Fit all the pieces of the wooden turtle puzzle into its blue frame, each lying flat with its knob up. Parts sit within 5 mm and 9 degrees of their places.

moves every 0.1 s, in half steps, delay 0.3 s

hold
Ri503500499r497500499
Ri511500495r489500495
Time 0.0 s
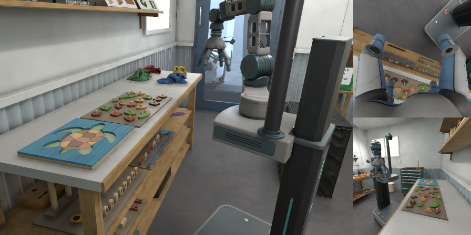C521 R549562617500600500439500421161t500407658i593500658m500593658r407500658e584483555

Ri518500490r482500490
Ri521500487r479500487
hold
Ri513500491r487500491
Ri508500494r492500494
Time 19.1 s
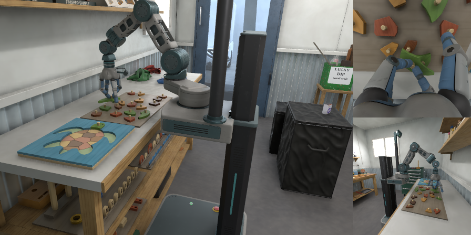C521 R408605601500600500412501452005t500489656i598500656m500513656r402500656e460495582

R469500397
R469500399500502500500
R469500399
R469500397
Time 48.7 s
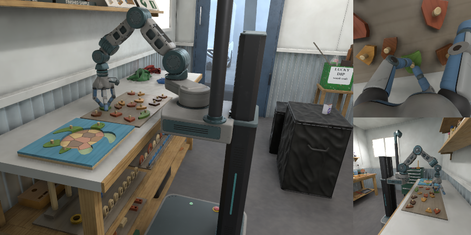C521 R401616596500600500405500470009t500487657i623500639m500514657r377500638e452502582

R503452476500486500500t500513493i493500505r507500505
R503458450500474500500i493500505r507500505
R508470424500460500500i493500505r507500505
R511482400500448500500i493500505r507500505
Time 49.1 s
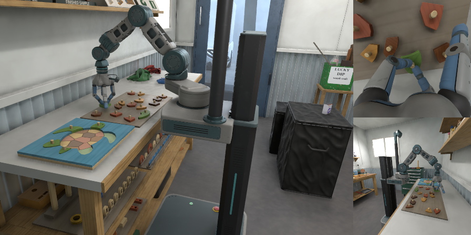C521 R401610596500600500405500468006t500488656i616500645m500513656r383500644e455500581

R511490384500438500500m500480488r507500504
R511496376500434500500i498500501r507500504
R513500376500434498500i501500499r506500503
R513500378500434498500t500512493r506500503
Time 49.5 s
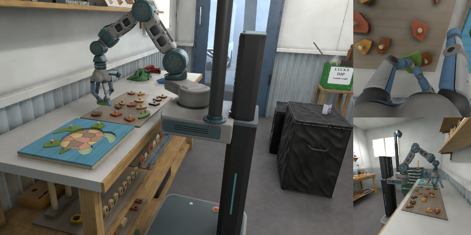C521 R402603581500600500418500443006t500488656i608500651m500513656r391500650e459494573

R511498378498434500500i499500501r506500503
R511500376498434500500i497500502
R511500376500434500500
R513500376500434500500t500513493i501500499e494506446
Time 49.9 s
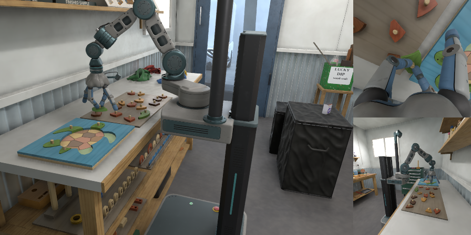C521 R405603554500600500455500411006t500488656i606500652m500513656r399500654e460492562

R513498378500434500500e492510446
R513498378498434500500i501500499
R511500376498434500500i498500501
R511502376500434500500
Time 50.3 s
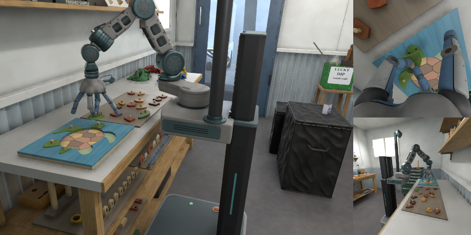C521 R407603527500600500503500400006t500488656i604500653m500513656r403500656e459492550

R513500380500436500500i496500502
R513500386498440500500
R511500396498444500500
R508504416500454500500t500512494i497500501
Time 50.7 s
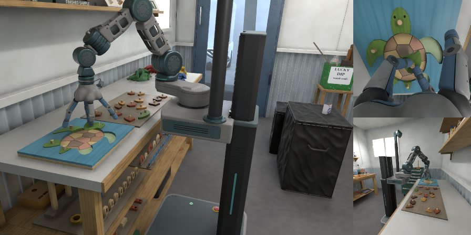C521 R410603501500600500551500414006t500488656i604500653m500513656r403500656e456494536

R506508438500468500500
R503514462498480502500i497500501
R500520482498490502500
R500528494t500511494i498500501m500482489
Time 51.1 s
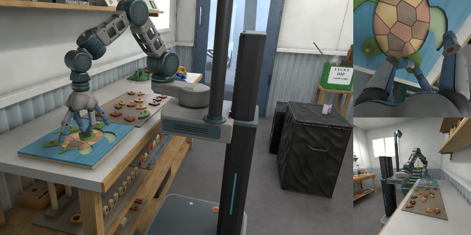C521 R413603479501600501581500442006t500488656i601500654m500513656r403500656e453497522

R500528498
R500518500m500483490
R500506502500500500500t500510494
hold
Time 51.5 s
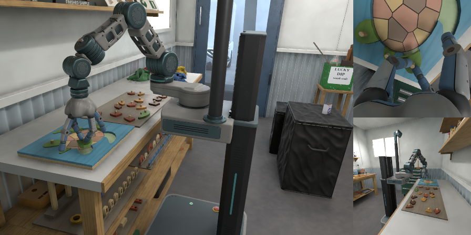C521 R413608473500600500587500450006t500488656i598500656m500513656r403500656e451501517

hold
R500504500500500498500t500512494m500481489
R500508500502500496500t500513493m500480487
R500508500m500479487
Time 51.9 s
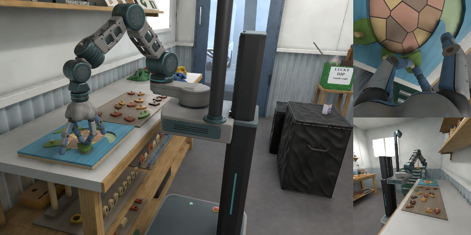C521 R413610473500600500587500450006t500488656i597500656m500513656r403500656e451501517

R500506502
R502506502
R500510500
R500512498
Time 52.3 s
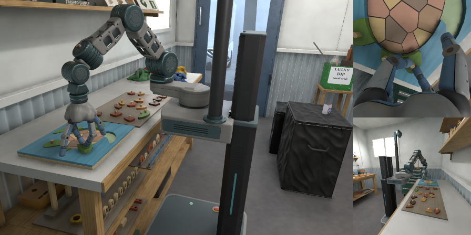C521 R413611473502600501587499450006t500488656i597500656m500513656r403500656e450502516

R500512500
R502510500
R502506500500502500500
hold
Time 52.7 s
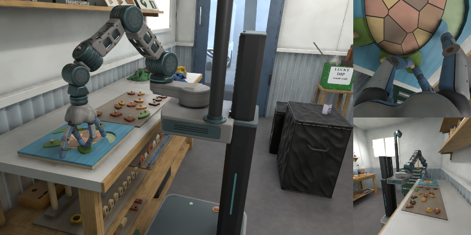C521 R413613473502600501587499450006t500488656i597500656m500513656r403500656e449503515

R500500500
hold
hold
Rt500506497m500490495
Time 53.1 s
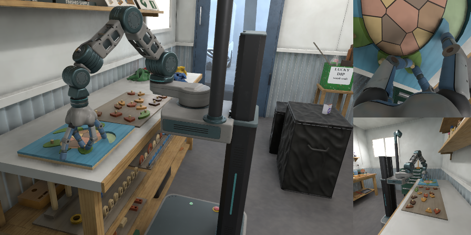C521 R413615473502600501586499449007t500488656i597500656m500514657r403500656e449504515

Rt500501500m500500499
Rt500498500m500502500
Rt500496500m500504500
Rt500492500i508500496m500507500r492500496
Rt500490500i515500492m500508500r485500491
Rt500491501i517500489m500505501r485500491
Rt500493501i514500491r486500491
R500494500i514500490r488500491
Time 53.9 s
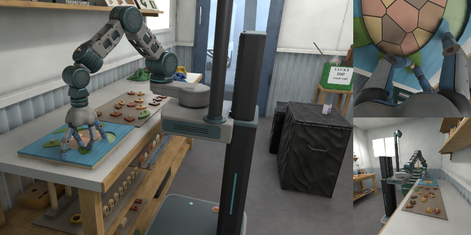C521 R413615473502600501586499449020t500481656i603500653m500520657r397500653e449504515

R500480500t500502499m500494497r489500492
R502472504t500511495i501500499m500484492r498500499
R506472512500502500500t500518492i495500504m500476486r506500505
R513478528500506500500t500498501i503500497m500501501r497500497
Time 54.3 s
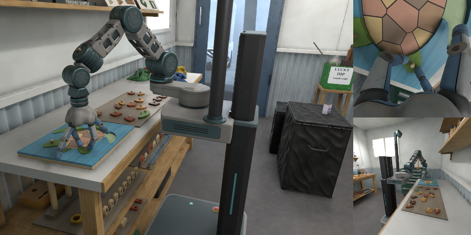C521 R413614473502600501586499449029t500474657i619500643m500522657r383500644e449503515

R521484551500510500500t500499501i501500499m500500501r498500498
R528488571500514500500t500490506i506500495m500517509r493500493
R536492587500516500500r496500496
R541496595500518500500e540476569
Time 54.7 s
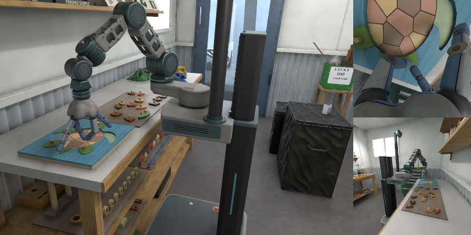C521 R415608477502600501585499447005t500484653i620500642m500508650r382500643e451500519

R541498597500520500500e542482571
R541500597500520500500
R541500597500518498500
R539500597500518498500m500501500
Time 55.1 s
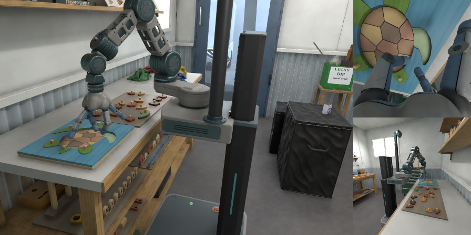C521 R423607496501600500577500437025t500478658i624500638m500521657r377500638e459494532

R539500597502518500500
R541500597502518500500
R541500597500520500500
R541500597500520500500
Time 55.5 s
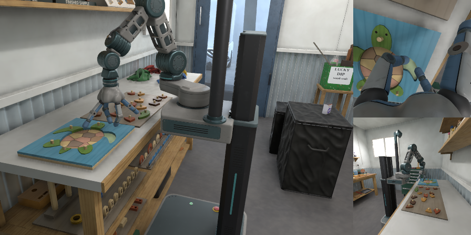C521 R433607520501600500566500425026t500477658i624500638m500522657r376500638e471488549

R541500597502518500500
R541500597502518498500
R539500595500520498500
R539500597500520500500
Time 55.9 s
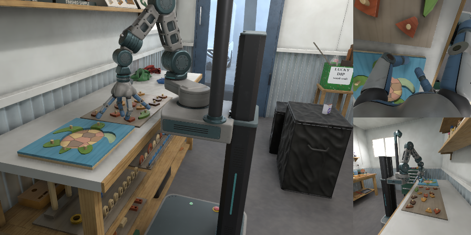C521 R442607541500600500555500417026t500477658i624500638m500523657r376500638e482485561

R541500597502518500500
R539500593502518500500
R536500587500518500500
R532500575500514500500
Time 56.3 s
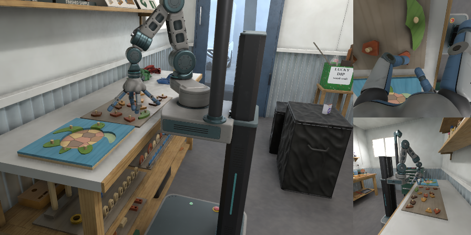C521 R449607559500600499544499410026t500477658i624500638m500523657r376500638e490484568

R524502559502512500500e539514519
R515506538502508500500
R511510520
R502514510500502500500
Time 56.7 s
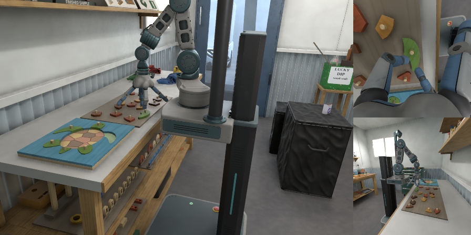C521 R457607577500600499533499406026t500477658i624500638m500523657r376500638e499484575

R500518504
R502514500
hold
hold
